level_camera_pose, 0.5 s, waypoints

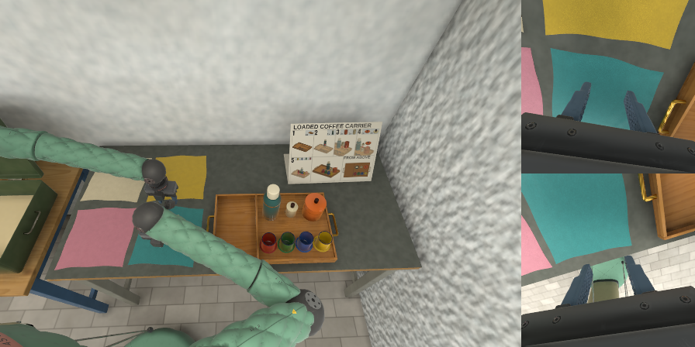R -298 892 333, -2 100 4, 100 2 -6, 49. L -357 968 537, 0 100 0, 100 0 -5, 51. Base. Camera 1902, 2 82 58, 100 -3 0
R426723333498600504600502494049 L411742384500600500600500495051 B500500500

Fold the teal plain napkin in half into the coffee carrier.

R408743332500600500600500495049 L411743384
